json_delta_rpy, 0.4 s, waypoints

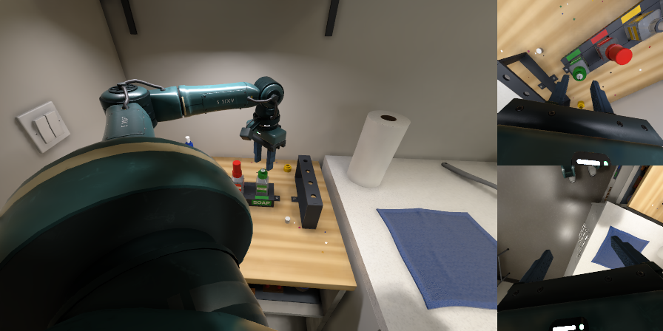R 401 -111 1240, 0 0 -100, 0 100 0, 110. L 371 501 1031, 0 1 -100, -16 99 1, 41. Base. Head 60 38. Camera 73 75 1418, 40 68 -61, 87 -50 0

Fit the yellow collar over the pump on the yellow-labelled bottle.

{"right": {"position": {"x": 0.3, "y": 0.1, "z": -0.2}}, "left": {"position": {"x": 40.3, "y": 17.5, "z": 30.8}, "rotation": {"roll": -0.7, "pitch": 2.8, "yaw": 35.3}, "grip": 0.40}, "base": {"forward": -0.1, "left": 0.0, "turn_left": 0.0}}
